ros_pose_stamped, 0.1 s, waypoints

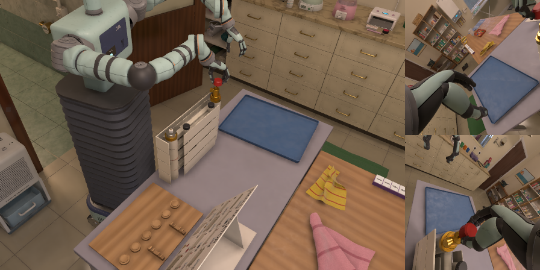R 495 84 1169, 0 0 -100, 87 50 0, 25, tips 13 20 104, 20 58 105, 5 59 105. L 494 329 1175, 1 0 -100, -98 17 -1, 50, tips 13 -9 105, 20 -71 106, 6 -71 106. Base. Camera 821 -1034 1968, -23 68 -69, 93 36 4
right_pose: {position: {x: 0.4954, y: 0.0839, z: 1.1692}, orientation: {x: 0.502, y: 0.865, z: 0.000, w: 0.001}}
right_gripper: {position: 0.0254}
right_thumb: {thumb_x: 0.0126, thumb_y: 0.0202, thumb_z: 0.1040}
right_index: {index_x: 0.0199, index_y: 0.0575, index_z: 0.1049}
right_middle: {middle_x: 0.0052, middle_y: 0.0589, middle_z: 0.1052}
left_pose: {position: {x: 0.4943, y: 0.3285, z: 1.1747}, orientation: {x: -0.642, y: 0.766, z: -0.003, w: 0.001}}
left_gripper: {position: 0.0495}
left_thumb: {thumb_x: 0.0128, thumb_y: -0.0085, thumb_z: 0.1046}
left_index: {index_x: 0.0199, index_y: -0.0708, index_z: 0.1056}
left_middle: {middle_x: 0.0055, middle_y: -0.0705, middle_z: 0.1055}
base: {forward: 0.0000, left: 0.0000, turn_left: 0.000}

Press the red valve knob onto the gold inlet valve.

right_pose: {position: {x: 0.4956, y: 0.0839, z: 1.1693}, orientation: {x: 0.507, y: 0.862, z: 0.000, w: 0.000}}
right_gripper: {position: 0.0112}
right_thumb: {thumb_x: 0.0165, thumb_y: 0.0552, thumb_z: 0.0884}
right_index: {index_x: 0.0171, index_y: 0.0397, index_z: 0.0982}
right_middle: {middle_x: 0.0042, middle_y: 0.0397, middle_z: 0.0973}
left_pose: {position: {x: 0.4944, y: 0.3289, z: 1.1745}, orientation: {x: -0.638, y: 0.770, z: -0.003, w: 0.001}}
left_gripper: {position: 0.0499}
left_thumb: {thumb_x: 0.0128, thumb_y: -0.0083, thumb_z: 0.1046}
left_index: {index_x: 0.0199, index_y: -0.0710, index_z: 0.1056}
left_middle: {middle_x: 0.0055, middle_y: -0.0707, middle_z: 0.1055}
base: {forward: 0.0000, left: 0.0000, turn_left: -0.001}
